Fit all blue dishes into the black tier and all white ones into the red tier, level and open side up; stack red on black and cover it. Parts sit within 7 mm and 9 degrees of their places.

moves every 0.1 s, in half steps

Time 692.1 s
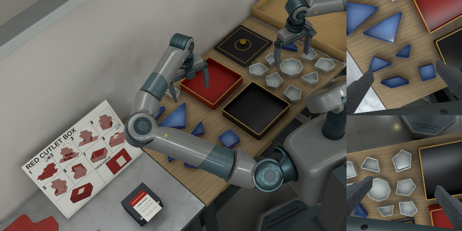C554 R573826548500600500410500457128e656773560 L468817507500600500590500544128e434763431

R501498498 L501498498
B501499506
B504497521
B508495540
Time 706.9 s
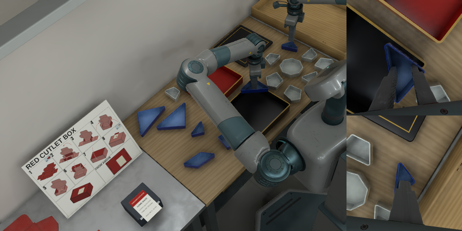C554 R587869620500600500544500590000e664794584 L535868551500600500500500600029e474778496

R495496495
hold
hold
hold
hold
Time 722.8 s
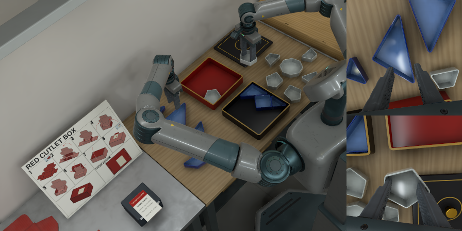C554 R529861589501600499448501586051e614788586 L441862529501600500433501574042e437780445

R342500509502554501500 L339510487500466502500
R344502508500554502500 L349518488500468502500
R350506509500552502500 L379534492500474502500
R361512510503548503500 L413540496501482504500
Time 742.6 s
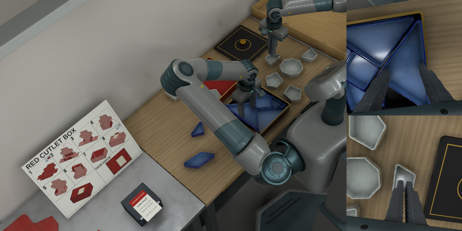C554 R561870601499600500429500570005e646795588 L524869517500600500429500430060e465757476

R500540498 L500536498
R500540498e488514503 L501538494
R499538496 L502536491
R499532496 L502530491
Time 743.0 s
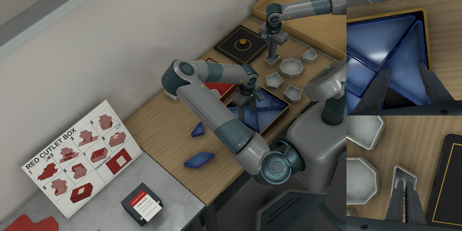C554 R561877601500600500428500570005e645798588 L524876517500600500429500430060e465760478

R499526496 L501524494
R500516498 L501516494
R500508498
hold
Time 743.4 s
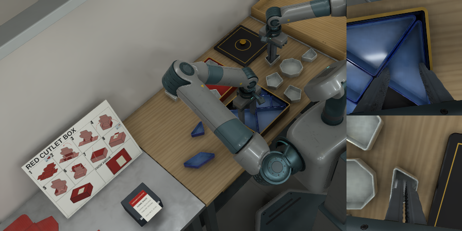C554 R561881601499600500428500570005e645799588 L524879516500600500429500430060e465762480

hold
L501500496500502500500
R501498498502500500516 L501500496500502500490
L501500496500502500490
L500498498500500500496
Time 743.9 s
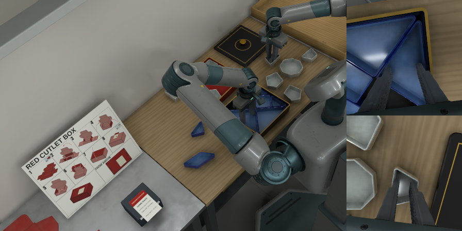C554 R561881601500600500428499570020e645800588 L524879516500600500428500430050e465763480

L500498498
hold
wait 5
L497498497
L497498495
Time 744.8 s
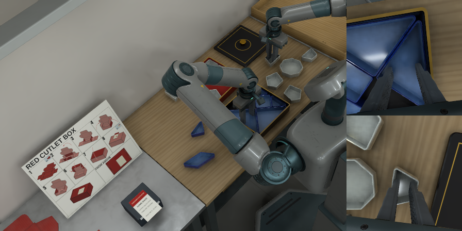C554 R561881601500600501428499570020e645800588 L524879516500600500428500430046e465763480

hold
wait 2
L500500498
hold
L500486498500500500460
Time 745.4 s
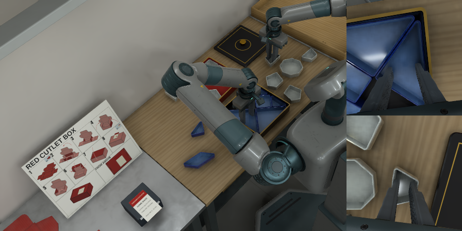C554 R561881601500600501428499570020e645800588 L524879516500600500428500430046e465763479

L500462498500500500460
L492434502500500500460
R499496496 L479412507e489456453
R499482496500500500505 L453414519
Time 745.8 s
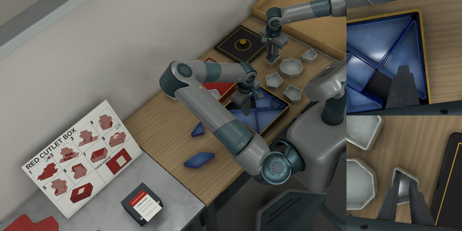C554 R561881601500600500428499570020e645800588 L522869517500600500428500430000e464758475

R499458496 L420428535
R492428494 L389454551
R483406488 L368474560
R458404469 L357488565500498500500
